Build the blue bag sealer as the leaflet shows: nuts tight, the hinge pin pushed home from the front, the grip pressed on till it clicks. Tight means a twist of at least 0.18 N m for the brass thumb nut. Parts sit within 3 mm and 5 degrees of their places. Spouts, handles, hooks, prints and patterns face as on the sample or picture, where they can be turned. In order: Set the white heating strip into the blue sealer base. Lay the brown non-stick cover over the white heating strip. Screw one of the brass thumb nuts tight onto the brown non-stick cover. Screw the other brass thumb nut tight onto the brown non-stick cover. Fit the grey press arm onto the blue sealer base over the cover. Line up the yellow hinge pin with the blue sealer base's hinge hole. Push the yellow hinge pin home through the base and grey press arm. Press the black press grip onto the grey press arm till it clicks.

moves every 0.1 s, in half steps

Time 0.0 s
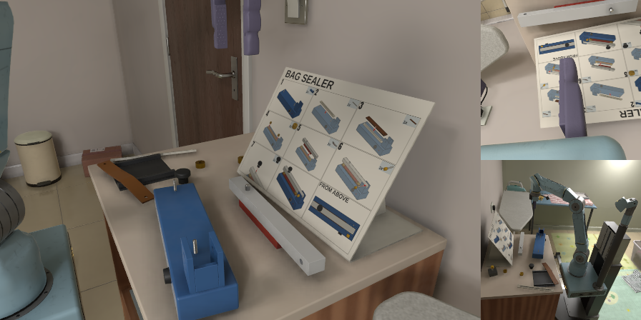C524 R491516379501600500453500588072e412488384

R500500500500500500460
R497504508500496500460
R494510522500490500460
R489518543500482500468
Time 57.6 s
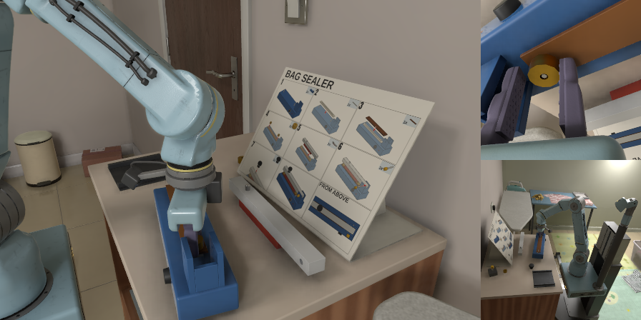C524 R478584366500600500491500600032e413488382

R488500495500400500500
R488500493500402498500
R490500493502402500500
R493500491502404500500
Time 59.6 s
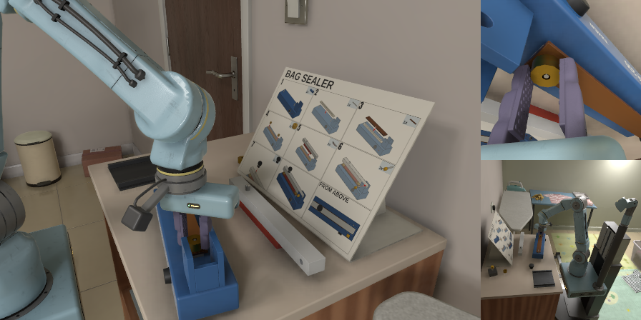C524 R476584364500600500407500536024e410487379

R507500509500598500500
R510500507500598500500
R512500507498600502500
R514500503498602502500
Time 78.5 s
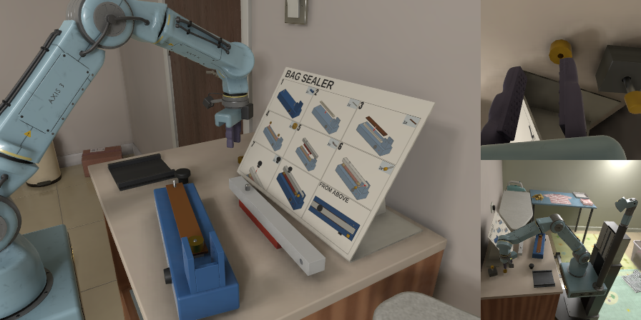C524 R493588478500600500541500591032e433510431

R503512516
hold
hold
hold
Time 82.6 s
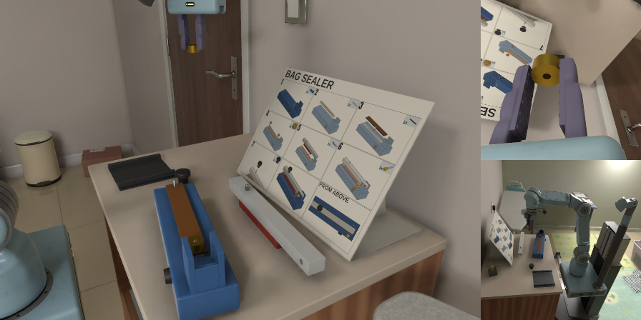C524 R470523435500600501408500538024e400485394

R458508407500450500500
R468530418500450500500
R475564432500450500500
R483592451500452500500
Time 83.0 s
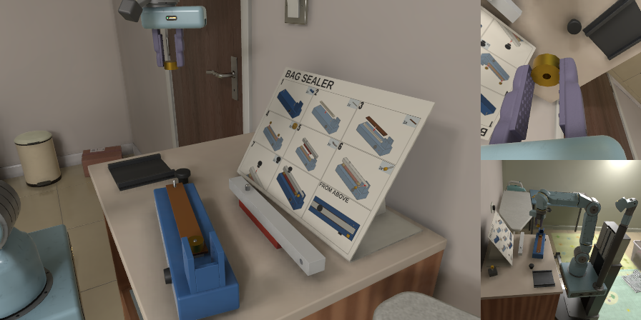C524 R462530417500600501400500501024e386483387

R488606465500452500500
R494612477500452500500
R495614488500456498500
R496610494500462498500
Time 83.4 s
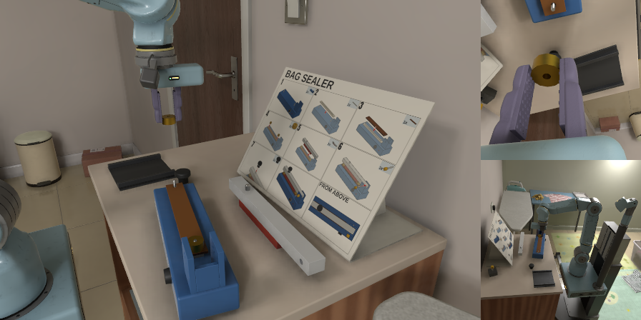C524 R460555411500600500406500466024e385483387

R498606496500466500500
R500590498500472500500
R500562500500482498500
R498534500500490498500
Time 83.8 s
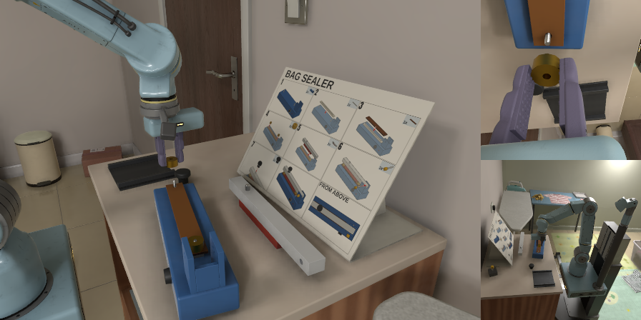C524 R460574411500600500415500448024e392484389

R500514500
hold
hold
hold
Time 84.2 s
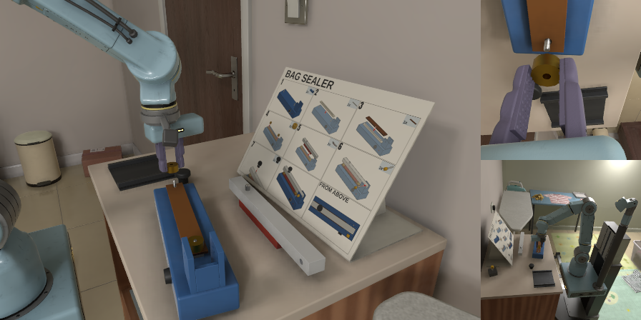C524 R460576411501600500416501446024e393484389

R502514500
R504528500500500502500
R504528500
R502522500
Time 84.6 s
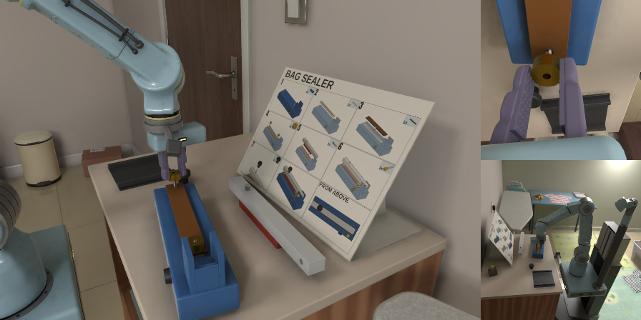C524 R461581411500600500416500446024e397484390

R500518500
R500516500
R500510500
R500504500
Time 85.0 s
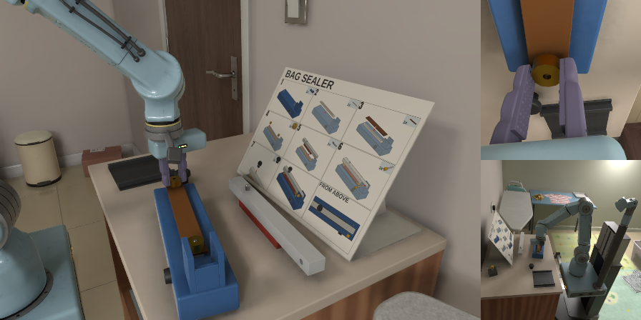C524 R461584411500600500416500446023e399484390

hold
hold
R498500502500528500500
R498500506500558500500
R497500508500578500500
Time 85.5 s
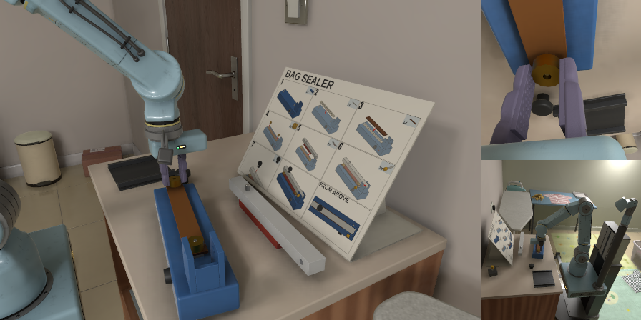C524 R461584411500600500406500465023e398484391

R499500510500588500500
R501500510498594500500
R503500510498596500500
R505500510498596500500
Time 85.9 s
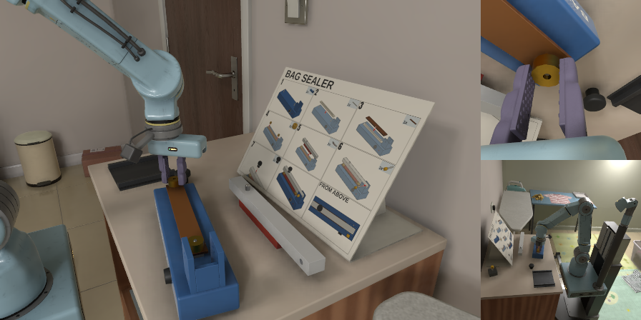C524 R460584413500600500406500533023e399484391

R507500509500596500500
R509500509500596500500
R510500507498598500500
R512502505498600500500
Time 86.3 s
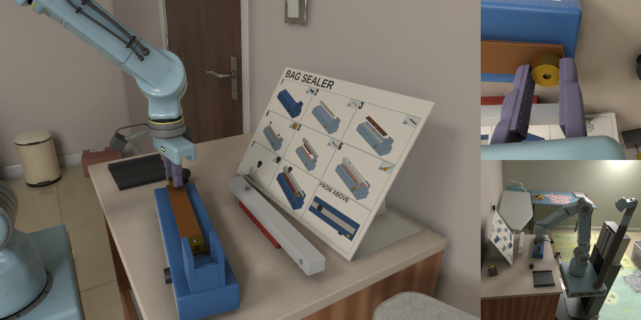C524 R462584415500600500452500588023e400485393

R512500503500600500500
R512502501498600500500
R512502497498602500500
R512502495498602500500
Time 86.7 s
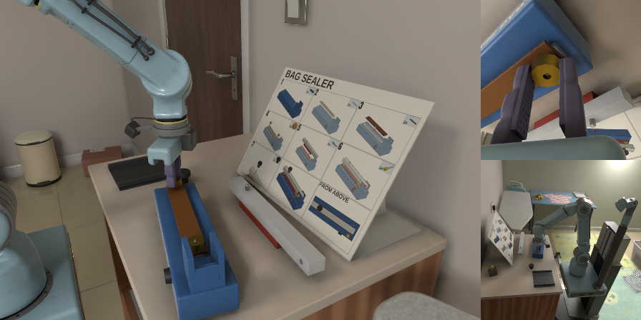C524 R464584416500600501526499597023e401485394

R513502493498604500500
R511502491498604500500
R509502489498602500500
R507502488498602500500
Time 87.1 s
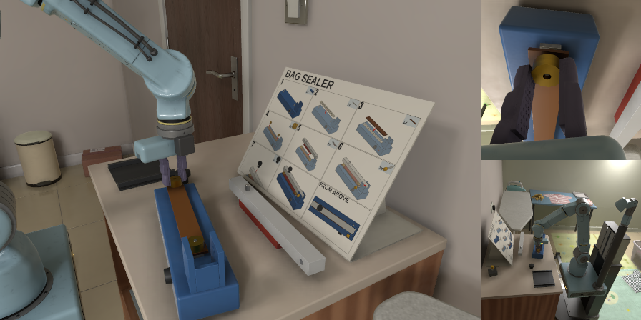C524 R466584415500600501586499551023e402485395

R505502486498604502500
R503502486498604502500
R501502486496604502500
R497500486496604502500
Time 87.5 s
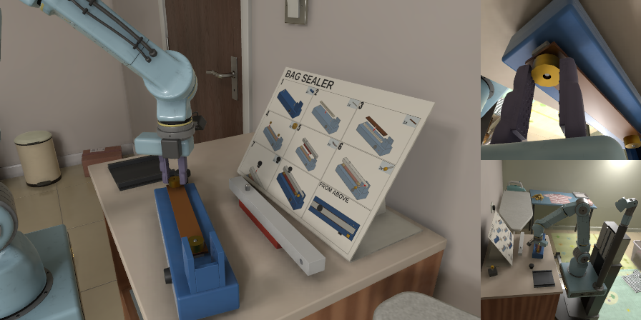C524 R466584412500600501597500476023e402485395

R495500486498604502500
R493500487498602500500
R493500489498600502500
R491500491498590502500
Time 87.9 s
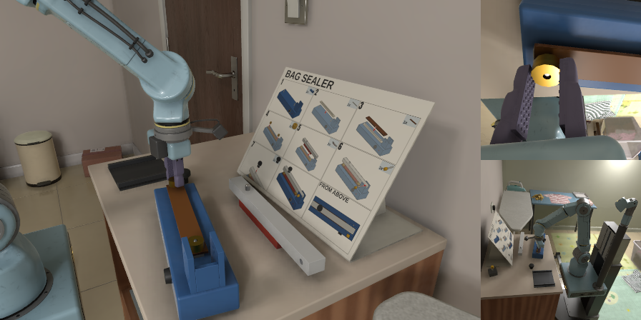C524 R465584410500600501552501415023e401485395

R494500494498552500500
R496500496500518500500
hold
hold
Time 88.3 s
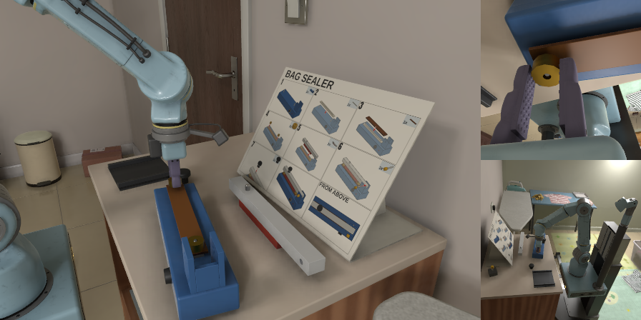C524 R464584410500600501530501405023e400485395

R500500494498500502510
R500502494498494502509
R504500496500470500500
R506500500502444500500
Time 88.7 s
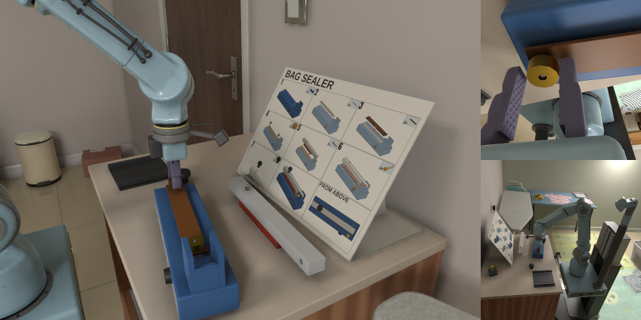C524 R465584409500600500539500408032e401485395

R508500505502422500500
R509500509500408500500
R507500511500400500500
R507500511502398500500
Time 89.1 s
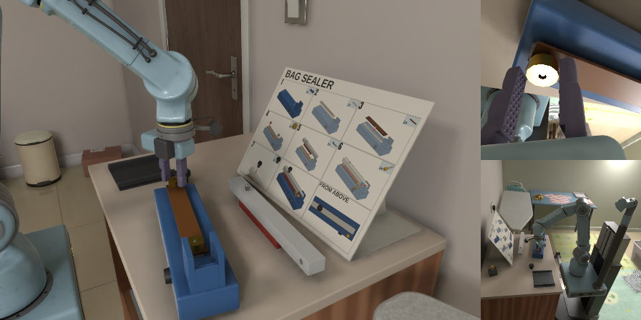C524 R466584411499600500587501451032e402486396

R505500510502396500500
R501500512502394500500
R497500514500396500500
R497500512500396500500
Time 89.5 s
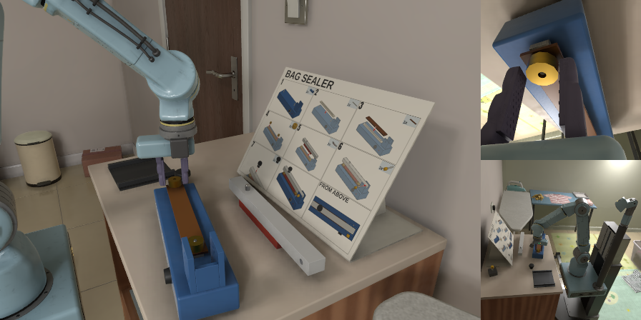C524 R467584413499600500596500527032e403486395

R495500512502396500500
R491502509502396500500
R489500509502396500500
R487500507502396500500
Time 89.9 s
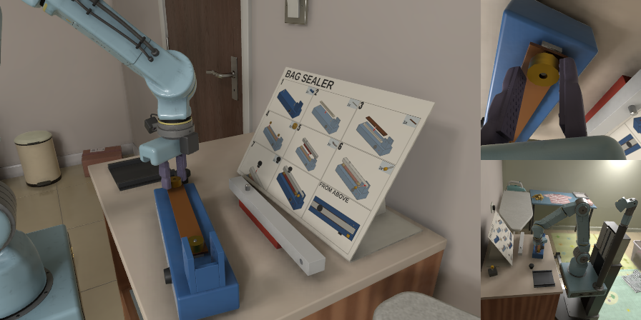C524 R465584416499600501549500587032e403486395

R488500503500396498500
R488500499500398498500
R488500499502400500500
R488500497502402500500
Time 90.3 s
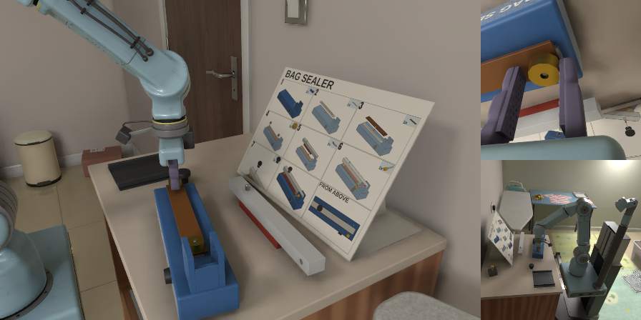C524 R463584416500600501474499597032e401485393

R488500495500402500500
R491500491500402500500
R493500489502402500500
R493498489502404500500
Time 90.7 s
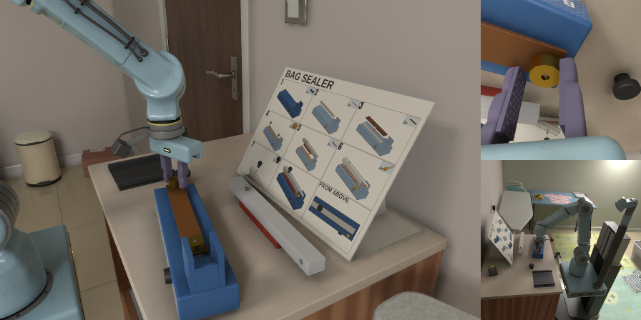C524 R460584414499600501415499553032e399485392

R495498490500406500500
R499500488500406500500
R501500488502406500500
R501500490502404500500
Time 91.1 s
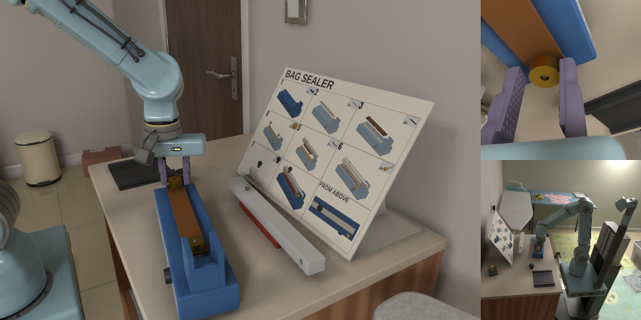C524 R460584412499600500401499486032e398484391

R503500490502404500500
R507500490502404500500
R509500491502404500500
R510500495502406500500
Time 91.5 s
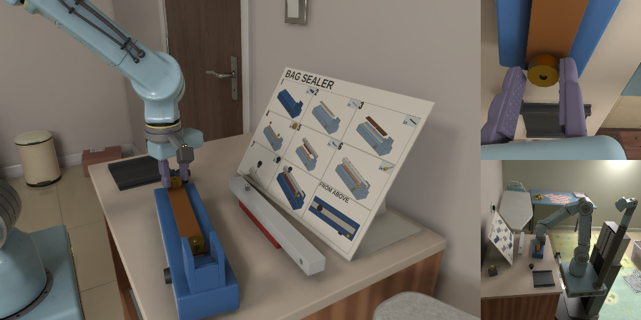C524 R461584410499600500436500423032e399484390

R510500497500424500500
R506500498500460500500
R500500500
hold
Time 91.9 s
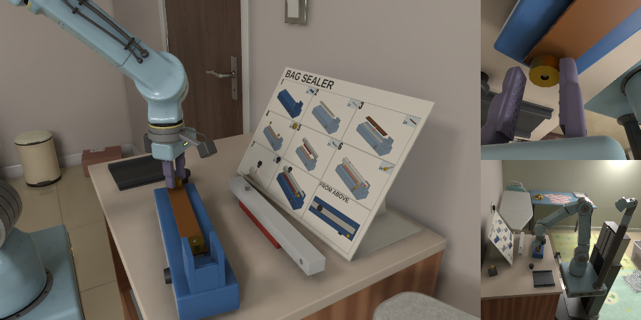C524 R462584410499600500466500406032e400485390

hold
R498500502500528498468
R496500506500558498500
R493500508498578498500
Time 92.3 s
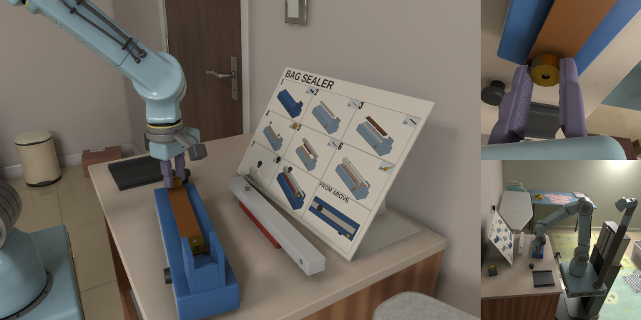C524 R462584410500600500441500419024e399485390

R493500508498590500500
R493500508500594500500
R495500510500596500500
R497500510500596500500
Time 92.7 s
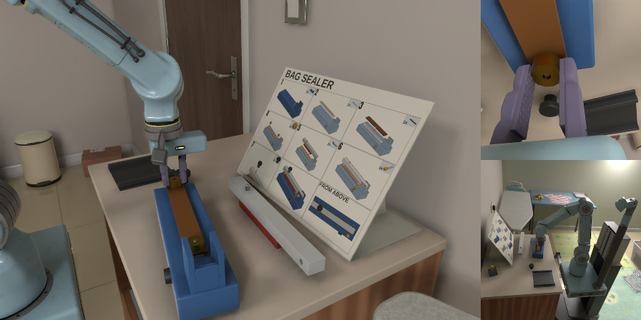C524 R460584412500600500403500477023e398484391

R499500510500596500500
R501500510500594500500
R503500510500594500500
R505500510498596500500
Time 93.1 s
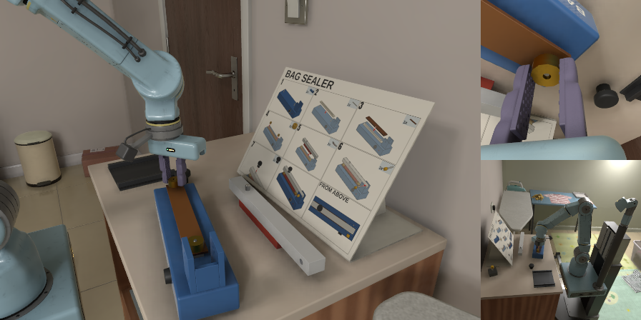C524 R461584414500600500412500547023e399485391

R507500509498598500500
R508500507500598500500
R510500507500600500500
R510500505498600500500
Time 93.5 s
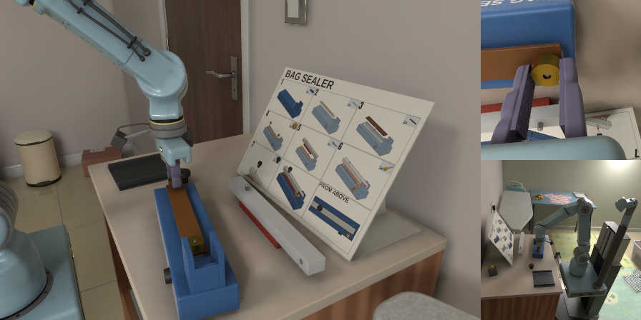C524 R462584415500600500467500594023e400485393

R512500503498600500500
R512500501498602500500
R512500499498602500500
R512500495498604500500
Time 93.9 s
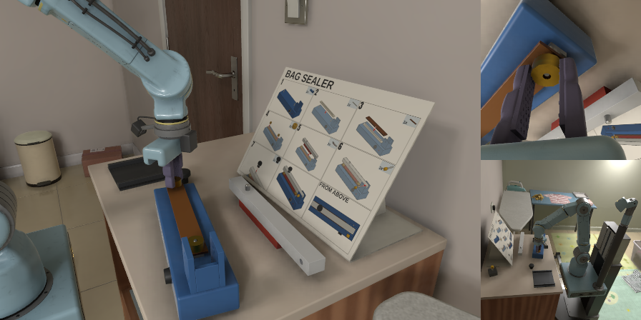C524 R464584415500600501542499591023e402485394

R511500493498606500500
R509500493498604500500
R507500490498604500500
R505500488498604500500
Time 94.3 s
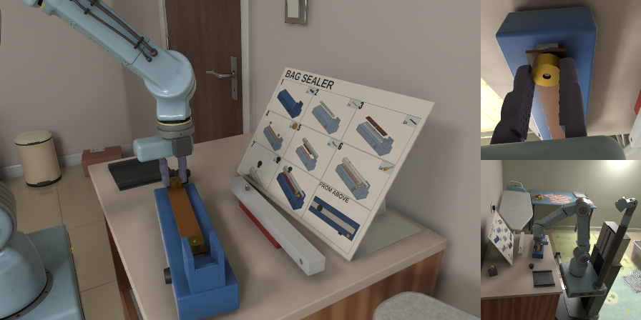C524 R466584414501600500594499535023e402485395

R503500488500604500500
R501500488500604500500
R499500488498604500500
R497500490498602500500
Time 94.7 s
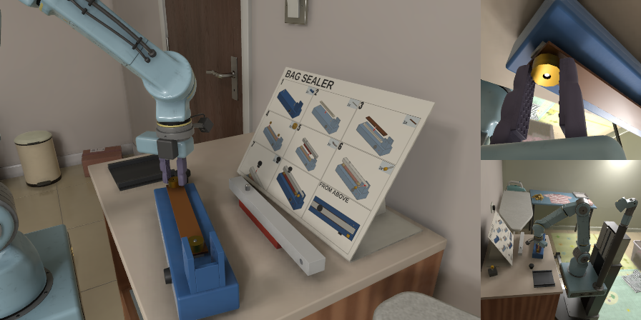C524 R466584412501600500590500457023e402485395

R495500490500600500500
R493500491500600500500
R493500491498600500500
R492500493498576500500
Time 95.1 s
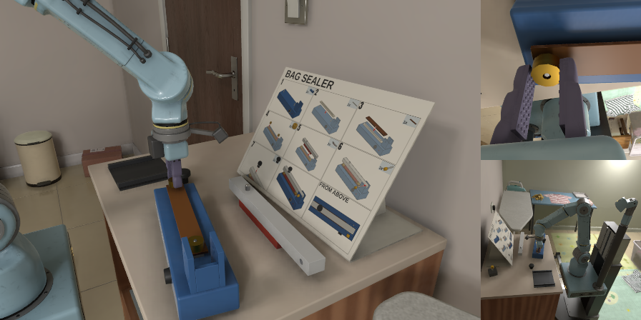C524 R465584410501600500539500408023e400485395

R496500498500536500500
hold
hold
R500500496500500500510
R502500494500496500509
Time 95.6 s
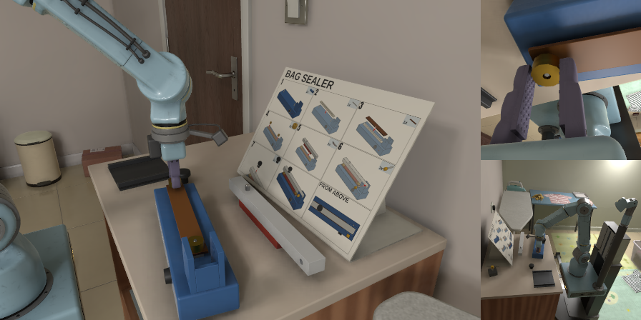C524 R464584410501600501530501405023e400485395

R504500496498472500500
R508500499500444500500
R510500501500420500500
R512500503500406500500
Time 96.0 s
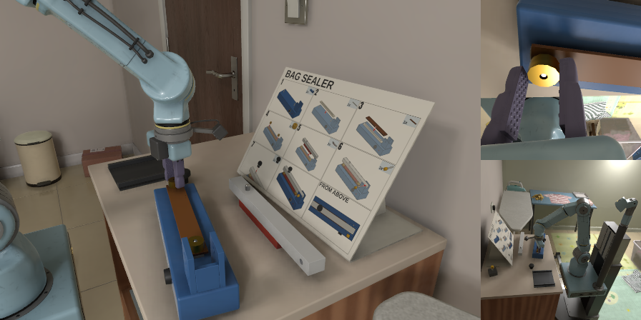C524 R466584410501600500569500428032e401485395

R507500511500398500500
R505500512500396500500
R503500512500396500500
R503502512500396500500
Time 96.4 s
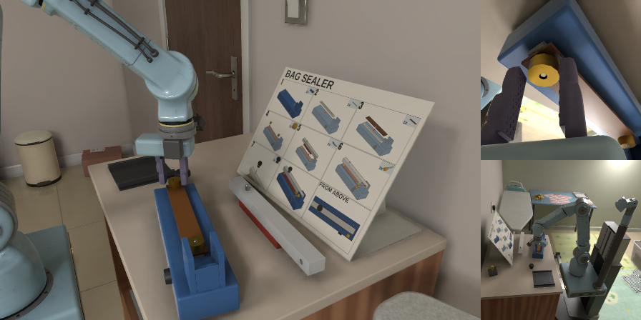C524 R467584413500600500600500498032e403486395

R499500512500396500500
R495500512500396500500
R493500512500396500500
R491500511500396500500
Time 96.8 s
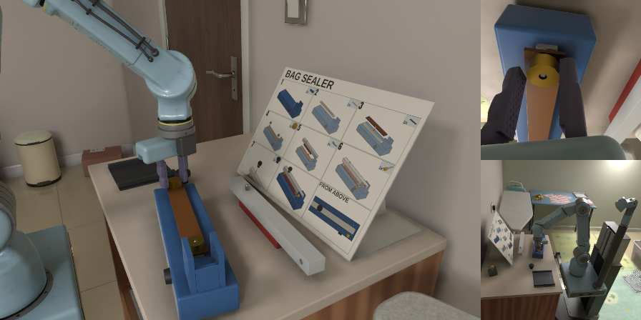C524 R466584415501600500572499570032e403486395

R489500509500394500500
R490500505500396500500
R490500503500398500500
R488500501500398500500
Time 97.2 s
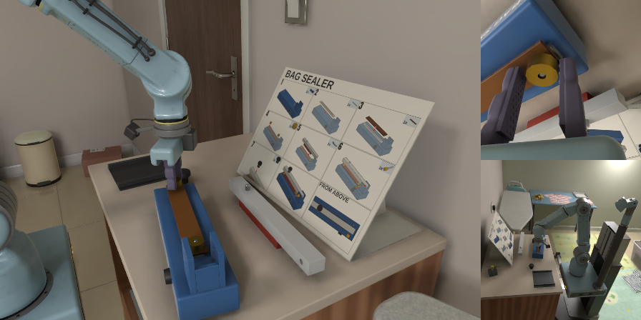C524 R464584416501600500502500600032e402485394

R486500499500400500500
R488500495500400500500
R488500493500402500500
R490500493500402500500
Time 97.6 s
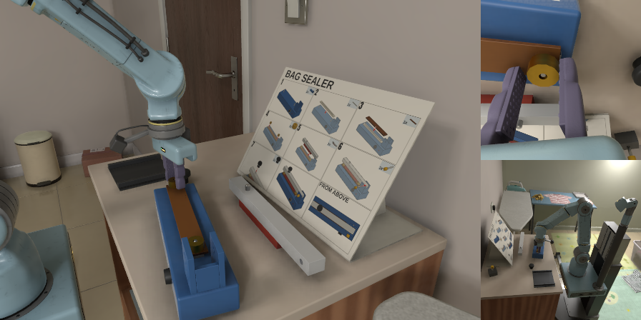C524 R461584415501600500433500574032e400485392

R493500491500404500500
R495500490500404502500
R495500488500404502500
R497500488502404500500
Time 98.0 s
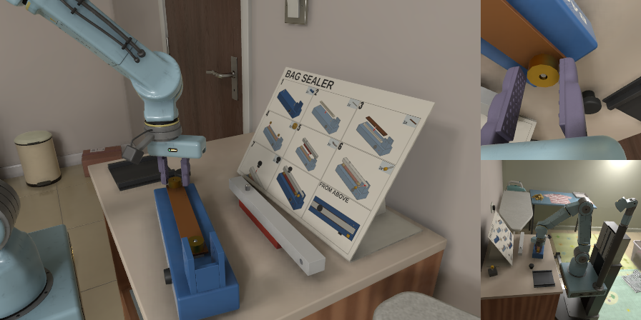C524 R460584413500600500401500511032e399484391

R501500488502406500500
R503500488500406500500
R505500490500404500500
R505500490502404500500
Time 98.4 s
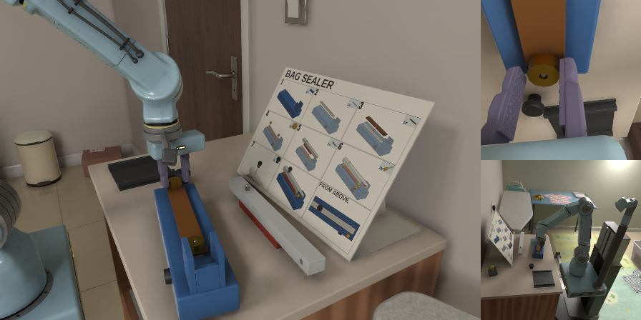C524 R460584411500600500418500443032e398484390

R509500493502404500500
R510500495500406500500
R510500499500422500500
R506500500500460500500
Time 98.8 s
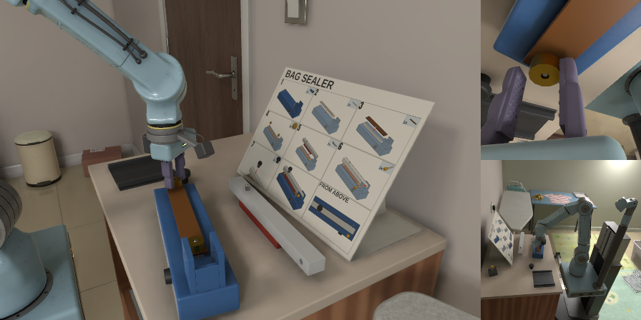C524 R462584410500600500466500406032e400485390

hold
R502500500500500500500
hold
hold
R500500502500528500468
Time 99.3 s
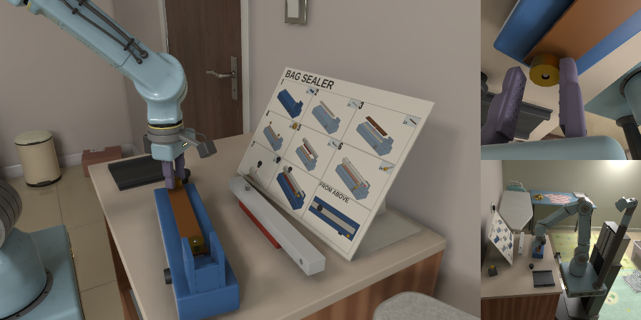C524 R462584410500600500467500405032e400485390

R498498504500558500500
R494498506500578500500
R493500508500590498500
R493500510500596498500
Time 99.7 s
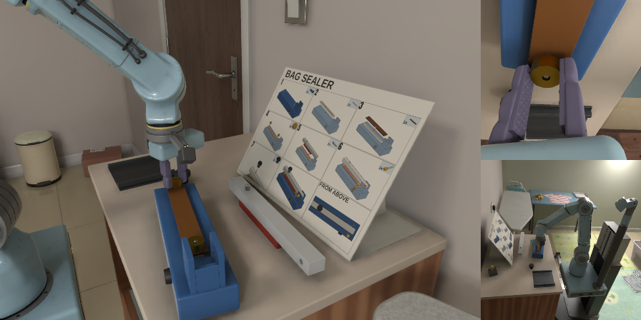C524 R461584410500600500424500435024e399485390

R495500510500598500500
R497500510500594500500
R499500512498594500500
R501500512498594500500
